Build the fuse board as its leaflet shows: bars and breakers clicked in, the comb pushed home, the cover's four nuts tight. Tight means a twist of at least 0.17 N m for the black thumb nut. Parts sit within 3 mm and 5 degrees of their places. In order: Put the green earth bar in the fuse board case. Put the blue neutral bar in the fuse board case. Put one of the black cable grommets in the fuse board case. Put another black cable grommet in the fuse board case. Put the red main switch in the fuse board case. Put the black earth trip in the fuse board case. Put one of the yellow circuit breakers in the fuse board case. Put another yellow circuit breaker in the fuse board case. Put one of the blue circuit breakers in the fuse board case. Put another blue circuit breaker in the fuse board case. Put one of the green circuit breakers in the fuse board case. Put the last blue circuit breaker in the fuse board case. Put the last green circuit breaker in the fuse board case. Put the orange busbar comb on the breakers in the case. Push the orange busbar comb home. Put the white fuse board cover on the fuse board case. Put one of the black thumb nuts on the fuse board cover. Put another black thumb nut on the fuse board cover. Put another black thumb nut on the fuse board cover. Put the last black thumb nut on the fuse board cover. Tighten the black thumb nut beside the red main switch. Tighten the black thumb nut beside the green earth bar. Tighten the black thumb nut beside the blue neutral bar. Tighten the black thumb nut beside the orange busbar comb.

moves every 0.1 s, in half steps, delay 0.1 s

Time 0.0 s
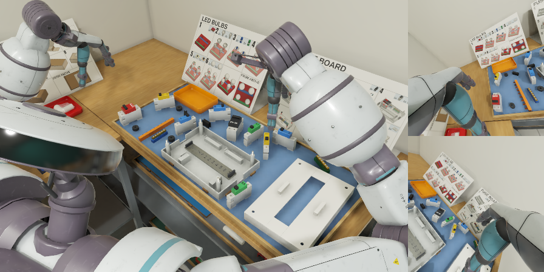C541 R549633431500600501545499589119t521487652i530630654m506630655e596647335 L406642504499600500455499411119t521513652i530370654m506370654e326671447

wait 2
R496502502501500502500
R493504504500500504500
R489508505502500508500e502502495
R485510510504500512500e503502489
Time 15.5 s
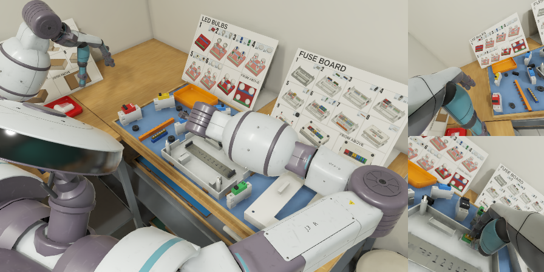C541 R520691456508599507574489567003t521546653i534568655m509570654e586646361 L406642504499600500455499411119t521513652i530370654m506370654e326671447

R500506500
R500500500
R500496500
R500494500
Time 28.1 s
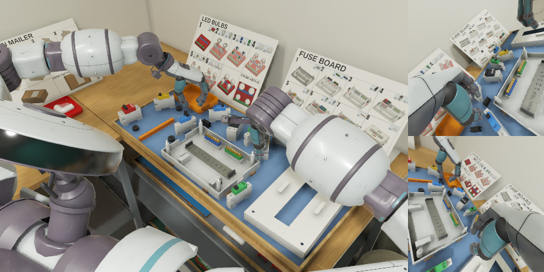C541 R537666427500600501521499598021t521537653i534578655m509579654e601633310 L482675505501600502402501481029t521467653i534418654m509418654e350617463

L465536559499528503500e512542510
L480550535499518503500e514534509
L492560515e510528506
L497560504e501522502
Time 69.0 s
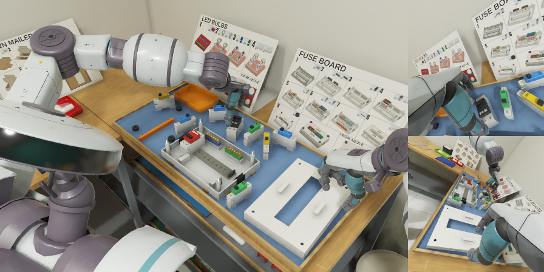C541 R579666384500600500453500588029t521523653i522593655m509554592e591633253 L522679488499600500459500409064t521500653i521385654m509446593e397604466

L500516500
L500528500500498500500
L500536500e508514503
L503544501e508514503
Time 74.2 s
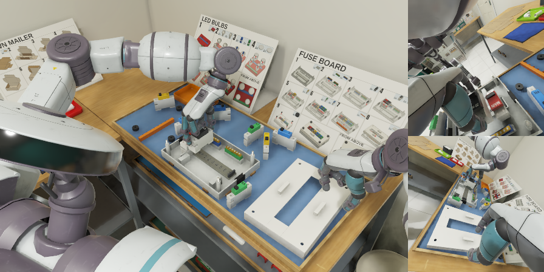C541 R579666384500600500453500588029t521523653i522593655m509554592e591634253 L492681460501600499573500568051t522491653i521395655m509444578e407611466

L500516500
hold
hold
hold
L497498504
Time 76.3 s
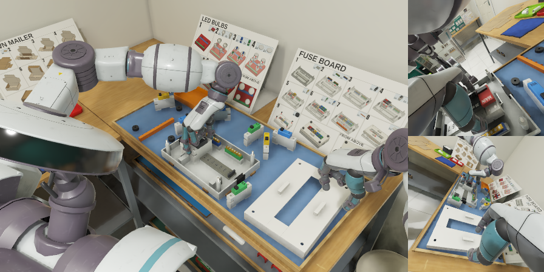C541 R579666384500600500453500588029t521523653i522593655m509554592e591634253 L491690461500600499573501568051t522491653i521395655m509444578e407616467

R487504531500508500500t500493500i500508500 L499506498
R478506558500514500500t500490500i500510500 L500508500
R471508580500518500500t500489500i500510500e525490566 L500510500t500481499i502519499e499504503
R464510597502522499500t500489500i500510500e530488581 L500508500t500494500i501506500
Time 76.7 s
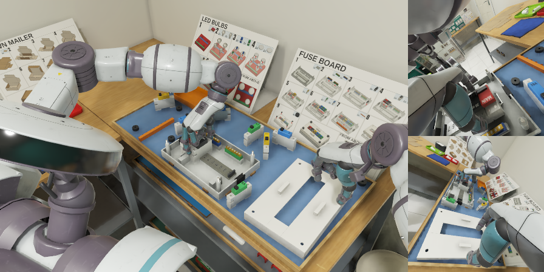C541 R575667393499600500460500592042t521515653i522602655m509554592e593633258 L491690461500600499573501568052t522492653i521396655m509444578e407617467

R460510606501524497500t500489500i500511500e530484593 L500504500t500501500i500499500
R459512609501526497500t500491500i500509500e525486602 L498492501500498500500
R459510609502526499500i500505500e522484604 L498478505500492500500e495486498
R460510606504524498500 L494464514500476500500t500501500i500499500e479478499
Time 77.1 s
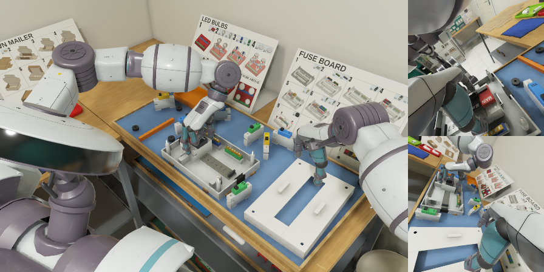C541 R566669418500600499479501598063t521501653i521615655m509554592e600629284 L491689461500600499571501570055t522494653i521393655m509444578e407616467

R458510607504524498500 L488454524502460499500t500503500i500498500e464476500
R458510607504526498500 L482458534500444500500t500504500i500494500m500501504e448486504
R459510609502526499500 L479464542499432498500m500501507e433492505
R458514607502524499500 L476470546499424498500m500500507e426494504
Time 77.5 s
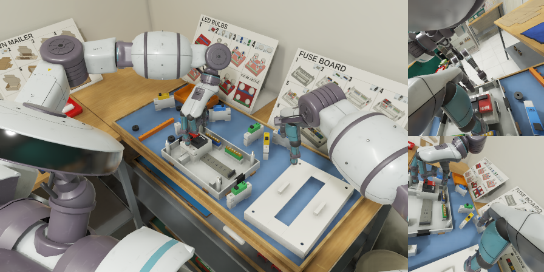C541 R557671440499600500497500600064t521501653i521615655m509554592e601626308 L487680468500600500540500592060t522497653i521388655m509445582e397612468

R460512606503524496500 L476468546499424498500m500500507e420490501
R466516592503522496500 L476468546499424498500m500500506e420488498
R473516575504518498500 L476466546499422498500m500501506e417488496
R482520548502512499500 L477468543499422498500e415488492
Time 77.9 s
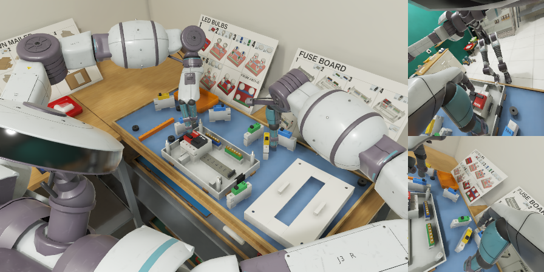C541 R550674459500600500511500599064t521501653i521615655m509554592e599625326 L483674477499600500491500600061t522498653i521387655m509445590e385610468

R490516525502506499500 L478468545499424498500e415484487
R497510508 L478468545499424498500e418480484
L478468545501424497500
L479478538501432497500e423506486
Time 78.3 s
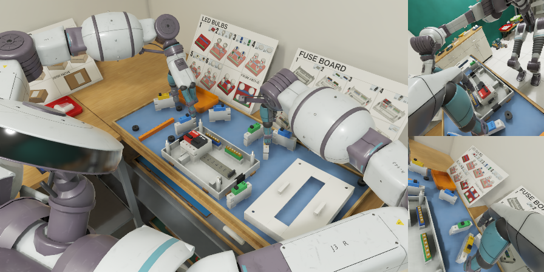C541 R548676464500600501515499599064t521501653i521615655m509554592e597625334 L478666487499600500433499574061t522498653i521387655m509446593e364605464

L482488531501446497500e438514489
L489502522501464497500
L496506513501480497500
hold
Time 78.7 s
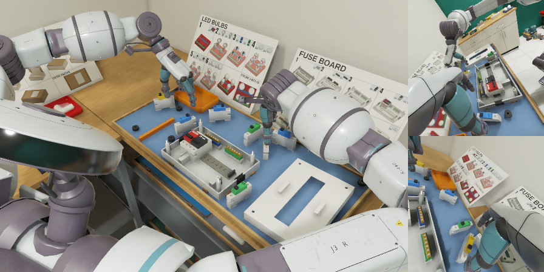C541 R548676464500600501515499599064t521501653i521615655m509554592e597626334 L475665492500600500415500552061t522498653i521387655m509446593e355607462

L498502501500498500500
hold
hold
R500506500
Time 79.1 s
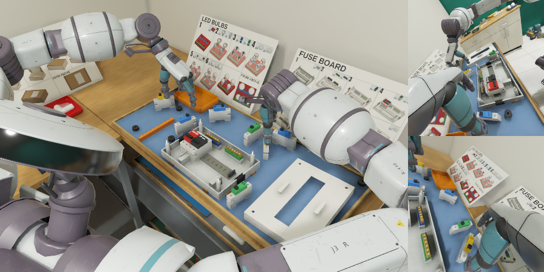C541 R548676464500600501515499599064t521501653i521615655m509554592e597626334 L475666493500600500414500551061t522498653i521387655m509446593e354607462

R500514500
R499526498
R499536498
R500542500
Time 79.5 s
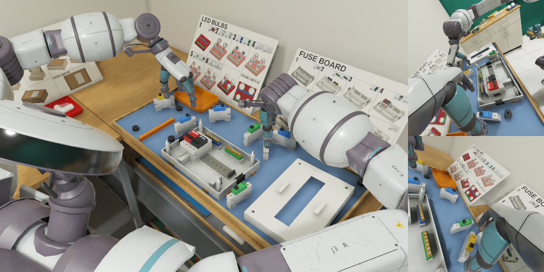C541 R548680463500600501515499599064t521501653i521615655m509554592e597627334 L475666493500600500414500551061t522498653i521387655m509446593e354607462

R498544501t500503500i500499500
R498536501t500507500i500495500
R499522498t500510500i500492500
R501510497t500511500i500490500
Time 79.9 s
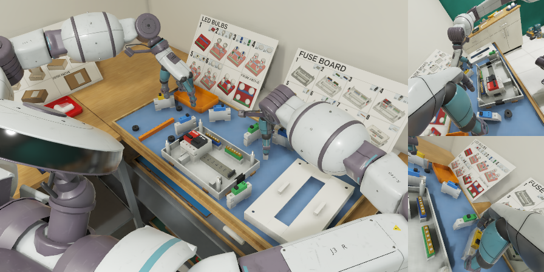C541 R548688464500600501515499599057t521505653i522612655m509554592e597631334 L475666493500600500414500551061t522498653i521387655m509446593e354607462

Rt500505500i500495500
Ri500496500
Rt500512500i501487500m500500497
Rt501522499i502478499m500499496
Rt501524499i502476499m500500496
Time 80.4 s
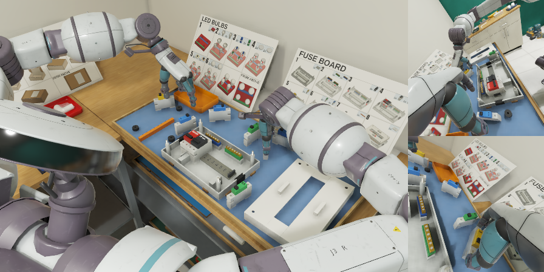C541 R548689463500600501515499599050t521510653i521607655m509554591e597632334 L475666493500600500414500551061t522498653i521387655m509446593e354607462

Rt501526498i502474498m500500496
Rm500500496
Rm500500496
R500492500m500500496
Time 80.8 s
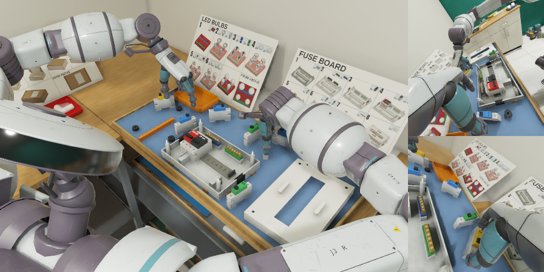C541 R548689463500600501515499599049t521511653i521607655m509554585e597632334 L475666493500600500414500551061t522498653i521387655m509446593e354607462

R500480500e498482501
R501460502m500500497
R498444501
R497436499m500501498
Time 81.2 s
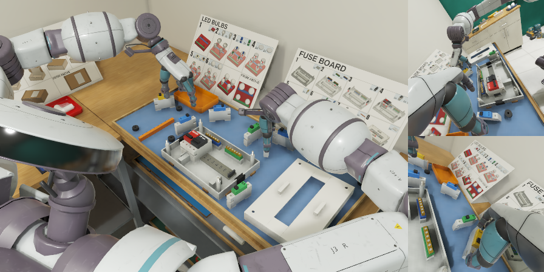C541 R548683463500600501515499599049t521511653i521607655m509554581e597628334 L475665493500600500414500551061t522498653i521387655m509446593e354607462

R496432500
R479442498500508500500m500502498e493466513
R454454494499516498500
R423472490499528498500 L500500500
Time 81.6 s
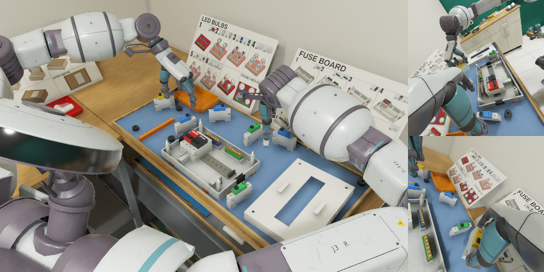C541 R545670463500600501519499598050t521511653i521607655m509556579e596622336 L475665492500600500414500551061t522498653i521387655m509446593e354606462

R401488486499536498500
R389498485499540498500e466472583
R384500485499544498500e454466598
R383500482497544499500e442464606
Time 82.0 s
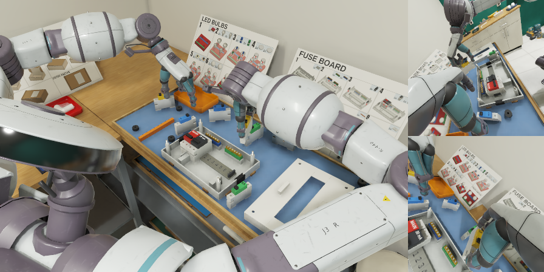C541 R524668460501600501544499590050t521511653i521607655m509556578e589617352 L475666493500600500414500551061t522498653i521387655m509446593e355608462

R385498482499542498500
R400512484498536496500
R422526488496528497500
R452542493497518499500e463510555
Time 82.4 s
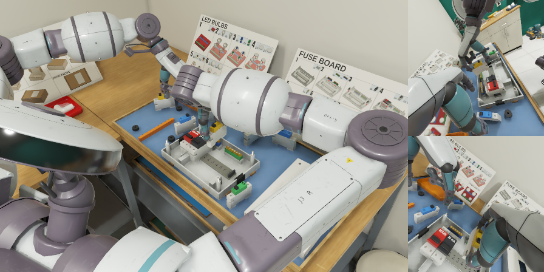C541 R502670456502600500568499573050t521511653i521607655m509556578e577613372 L475666492500600500414500551061t522498653i521387655m509446593e355607462

R477550498e483520529
R493544499498502501500e492522515
R499530498e498514505 Le500498500
R499514498
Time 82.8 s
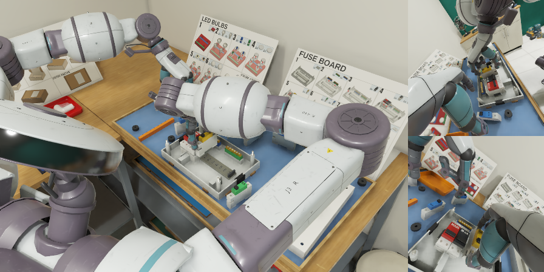C541 R497678456501600499572499569050t521511653i521607655m509556578e574616376 L475666493500600500414500551061t522498653i521387655m509446593e354608462

hold
hold
hold
R496500505501502497500
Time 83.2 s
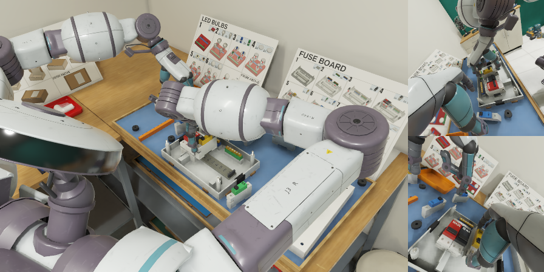C541 R497680455501600499572500569050t521511653i521607655m509556578e575617376 L475666492500600500414500551061t522498653i521387655m509446593e354607462

R490502507501504497500
R492506506
R498512501
R502520499
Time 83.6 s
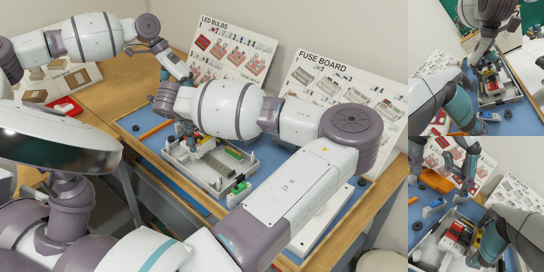C541 R496681457502600499573499568050t521511653i521607655m509556578e573618378 L475666493500600500414500551061t522498653i521387655m509446593e354607462

R500528500
R500530500
R500530500e499510503
R500522500
